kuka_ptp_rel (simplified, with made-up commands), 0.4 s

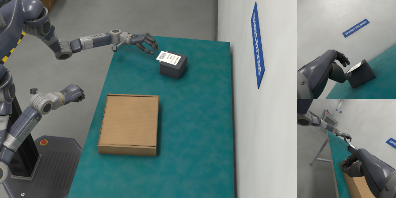R joints 82 45 -115 141 43 -50 0, 299 -11 133, 20 36 -91, 45 79 41, 0, tips 15 42 124, 24 50 126, 6 50 125, -10 41 60, -21 40 55. L joints 74 33 -50 64 127 -49 -101, 593 417 95, 83 -26 -50, -48 15 -87, 24, tips 15 -27 125, 23 -67 126, 6 -66 125, -10 -40 66, -21 -39 60. Torso joints 520. Base. Camera 755 -1046 1295, -9 68 -73, 99 13 0

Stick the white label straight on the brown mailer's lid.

R: PTP_REL {A1 -0.08, A2 -0.01, A3 0.10, A4 -0.07, A5 0.07, A6 -0.01, A7 -0.02}
R: GRIP(0.3)
L: PTP_REL {A1 -1.88, A2 0.35, A3 0.88, A4 -1.64, A5 0.82, A6 0.25, A7 -1.29}
L: GRIP(24.1)
